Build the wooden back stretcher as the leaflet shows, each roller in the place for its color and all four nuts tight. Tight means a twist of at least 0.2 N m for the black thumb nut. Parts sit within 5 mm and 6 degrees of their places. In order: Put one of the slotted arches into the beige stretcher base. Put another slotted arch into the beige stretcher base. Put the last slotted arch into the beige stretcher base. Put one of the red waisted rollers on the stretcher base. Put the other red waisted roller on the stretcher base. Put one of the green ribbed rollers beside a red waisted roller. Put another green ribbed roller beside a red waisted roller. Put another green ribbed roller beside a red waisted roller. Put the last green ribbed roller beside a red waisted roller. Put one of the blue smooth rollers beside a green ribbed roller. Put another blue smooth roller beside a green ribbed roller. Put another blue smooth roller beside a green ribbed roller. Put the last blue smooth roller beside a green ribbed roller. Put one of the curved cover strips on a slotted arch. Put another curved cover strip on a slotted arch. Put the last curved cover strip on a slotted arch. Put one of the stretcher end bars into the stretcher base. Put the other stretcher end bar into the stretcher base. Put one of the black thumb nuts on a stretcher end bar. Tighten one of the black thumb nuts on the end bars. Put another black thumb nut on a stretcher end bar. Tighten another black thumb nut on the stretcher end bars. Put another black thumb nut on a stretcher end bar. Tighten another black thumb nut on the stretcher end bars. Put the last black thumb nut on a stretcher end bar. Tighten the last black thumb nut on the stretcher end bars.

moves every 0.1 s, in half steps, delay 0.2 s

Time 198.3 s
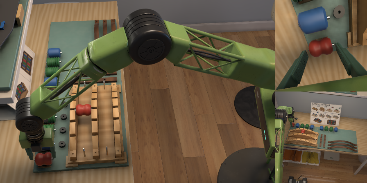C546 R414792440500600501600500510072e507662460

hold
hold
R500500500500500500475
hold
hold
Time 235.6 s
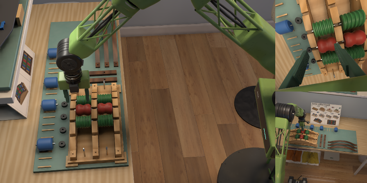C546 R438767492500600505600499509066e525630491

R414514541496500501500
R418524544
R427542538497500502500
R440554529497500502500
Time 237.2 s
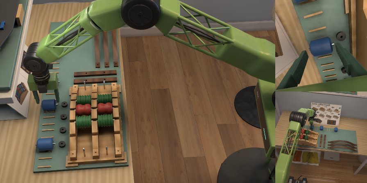C546 R407791508500600500600500509072e503664502

R502500499
hold
R500500500500500500475
hold
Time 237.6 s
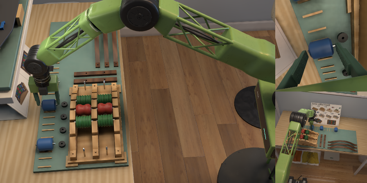C546 R407793508500600500600500509072e502664502

hold
hold
hold
hold
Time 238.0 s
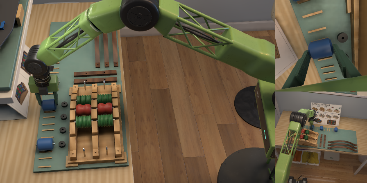C546 R407793508500600500600500509057e502664502

hold
hold
R500478500
R502452499
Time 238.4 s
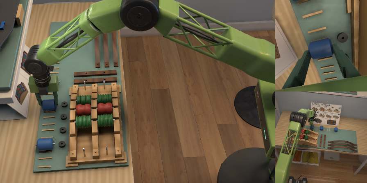C546 R407793508500600500600500509057e502664502

R508424494504500499500
R514414485507500500500
R527418469510500500500
R538432457510500500500
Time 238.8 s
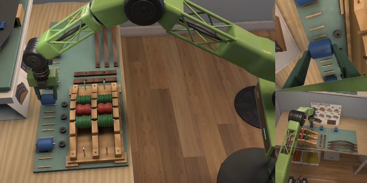C546 R409778506500600503600500509057e508654499

R549448445510500500500
R555460438513500501500
R560470435513500501500
R560480432512500499500
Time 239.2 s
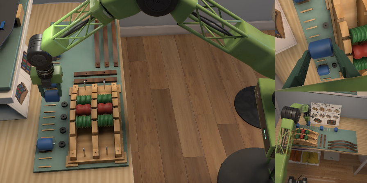C546 R418767497499600510600500509057e514643492

R562488431512500499500
R562492431513500501500
R562496431513500501500
R562500431512500499500
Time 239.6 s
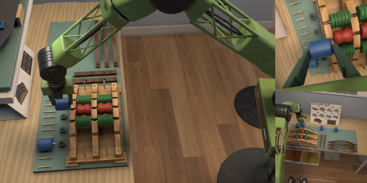C546 R431763482498598519600500509057e523632480

R562514431512502499500
R557526435510502500500
R544544451507500500500
R529558471507500500500
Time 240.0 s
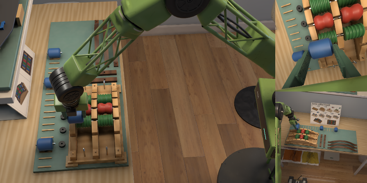C546 R446766465497596529600500509057e531626464

R513556487
R504544495
R500522500
hold
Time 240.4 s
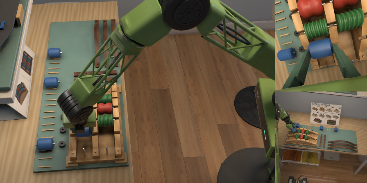C546 R450776460497595532600500509057e528630459

R500498500
hold
hold
hold
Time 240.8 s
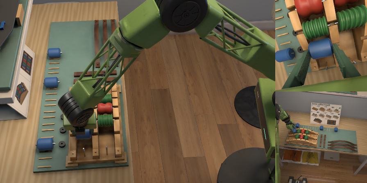C546 R450778460497595532600500509057e527632459

R500506500
R500514500
R499518498
R499516498
R500516500
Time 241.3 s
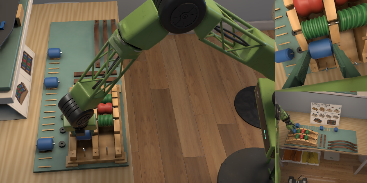C546 R450780460497595532600500509057e526633459

R501514502
R500508500
hold
hold
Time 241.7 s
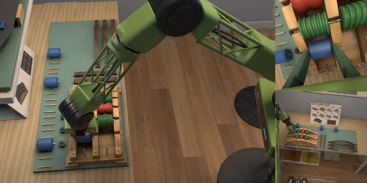C546 R450783460497595532600500509057e524635458

R500502500500500500510
R500502500500500500509
hold
hold
hold
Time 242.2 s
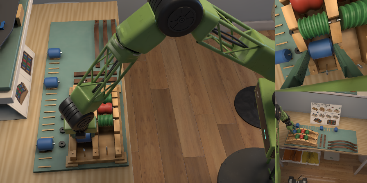C546 R450784460497595532600500509066e524635458

hold
R500476500
R496454501
R472452498493500500500
R441468494486500497500
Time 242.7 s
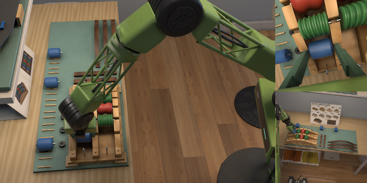C546 R450782460497595532600500509066e525634458

R420486496482500498500
R413496494480500499500
R411504493479500497500
R411506493479500497500
